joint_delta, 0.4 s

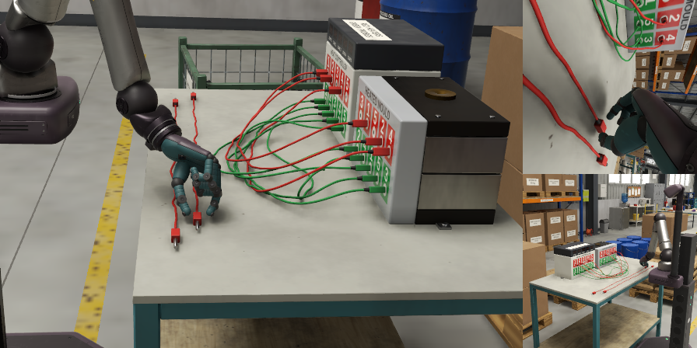R joints 47 38 6 126 5 -38 -63, 409 -341 24, -1 -68 -73, 100 -1 0, 14, tips 15 26 124, 15 68 125, 6 44 74, -10 40 66, -21 39 60. Torso joints 680. Base. Camera 357 -1601 574, 12 93 -36, 99 -11 5

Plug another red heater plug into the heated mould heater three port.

R503521505496504484494499t501500500i500500499m500500500r500499500l500500500 T499
